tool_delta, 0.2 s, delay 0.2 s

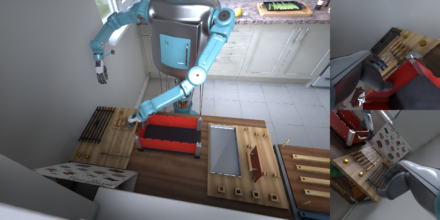R -459 684 872, 0 100 0, -8 0 -100, 26, tips 15 26 124, 22 68 126, 4 67 126. L -225 798 555, 1 100 0, 99 -2 -17, 44, tips 15 -17 125, 21 -75 125, 4 -76 125. Base. Camera 921, -6 76 64, 100 8 0

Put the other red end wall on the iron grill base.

R500500500500500500501t500500500i500500500m500500500 L500501451500500494515t500508500i500492500m500492500 B500500500
